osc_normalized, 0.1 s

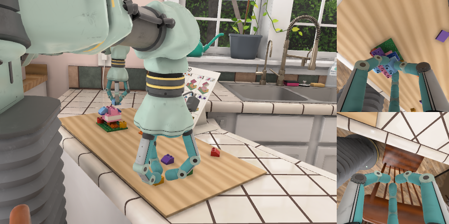R 451 -268 194, 0 0 -100, 30 -96 0, 12, tips 0 -14 133, 12 7 133, -12 7 133. L 346 549 120, -4 -3 -100, 89 45 -5, 20, tips 0 12 140, 21 -5 144, -21 -5 144. Base. Camera 393 -701 442, 14 95 -28, 99 -13 5

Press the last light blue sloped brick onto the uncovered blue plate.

[0.000, 0.000, 0.000, 0.000, 0.000, 0.000, 0.83, 0.000, 0.000, 0.000, 0.000, 0.000, 0.000, 0.000, 0.000, 0.000, 0.003, -0.005, -0.016, 0.009, -0.003, -0.007, 0.92, 0.000, 0.000, 0.000, 0.000, 0.000, 0.000, 0.000, 0.000, 0.000, 0.000, 0.000, 0.000]
